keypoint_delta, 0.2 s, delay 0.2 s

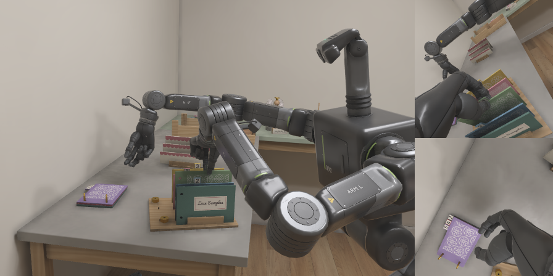R -256 375 1217, -33 56 -76, 3 81 59, 28, tips 15 25 124, 24 67 125, 6 68 125, -10 41 64, -22 40 58. L 17 328 989, -4 98 19, 16 19 -97, 0, tips 15 -42 123, 24 -53 125, 7 -54 125, -10 -40 60, -21 -40 54. Base. Camera 477, 1 23 97, 100 -4 0

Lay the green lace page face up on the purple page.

R569424506509485491466472492t500500500i500500500m500500500r500499502l501499502 L497409502501499503499498502t507460474i494522489m497521487r500499497l500498497
